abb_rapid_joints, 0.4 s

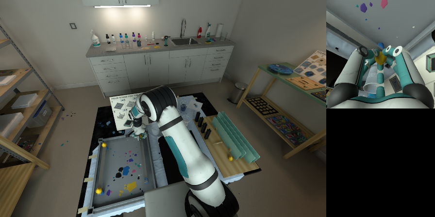R joints -22 49 94 0 38 38, 589 216 88, 0 0 -100, 96 -27 0, 22, tips 0 -18 146, 19 -6 146, 12 16 146, -12 16 146, -18 -6 146. Torso joints 724. Base. Camera 23 170 914, 70 -16 -70, -23 -97 0
MoveAbsJ [-22.2,48.5,93.6,-0.2,37.8,38.1], vmax, fine, tool0;
g_MoveTo 22.5;
Set_thumb [0.0,-18.1,146.4];
Set_index [18.9,-6.1,146.3];
Set_middle [11.8,15.8,146.3];
Set_ring [-12.0,15.8,146.2];
Set_little [-18.3,-5.9,146.2];
Set_torso [724.4];
Set_base [0.0,0.0,0.0];

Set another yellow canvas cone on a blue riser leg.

MoveAbsJ [-22.3,49.7,93.2,-0.2,37.0,38.2], vmax, fine, tool0;
g_MoveTo 7.6;
Set_thumb [0.0,-3.8,138.7];
Set_index [-1.1,1.9,133.3];
Set_middle [-1.2,-2.2,133.3];
Set_ring [3.0,0.8,134.2];
Set_little [0.7,-1.9,135.2];
